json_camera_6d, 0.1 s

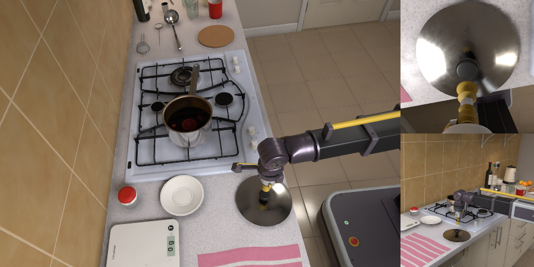R 203 169 890, 9 61 79, -7 -79 61, 40. Camera 1810, -9 -61 -79
{"arm": {"position": [0.203, 0.169, 0.890], "rotation": [-0.994, 0.110, 0.027, -0.071, -0.787, 0.613], "gripper": 0.040}}

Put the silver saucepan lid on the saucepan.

{"arm": {"position": [0.204, 0.182, 0.908], "rotation": [-0.994, 0.111, 0.027, -0.071, -0.787, 0.613], "gripper": 0.040}}
